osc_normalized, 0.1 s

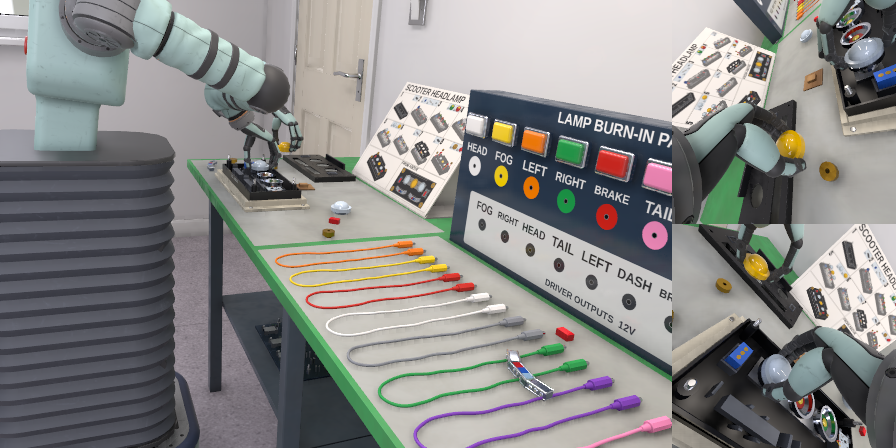R 417 114 51, 0 0 -100, 100 -1 0, 41, tips 12 11 105, 18 65 105, 3 65 106. L 520 242 72, 1 0 -100, -58 82 0, 39, tips 13 -13 104, 18 -64 105, 3 -65 105. Base. Camera 34 -1283 381, 38 87 -31, 92 -37 7

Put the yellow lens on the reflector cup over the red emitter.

[0.000, 0.000, 0.000, 0.000, 0.000, 0.000, -0.07, -0.001, -0.012, 0.000, 0.001, 0.011, 0.000, -0.001, 0.011, -0.001, 0.000, 0.000, 0.000, 0.000, 0.000, 0.000, 0.41, 0.000, 0.000, 0.000, 0.000, 0.000, 0.000, 0.000, 0.000, 0.000, 0.000, 0.000, 0.000]
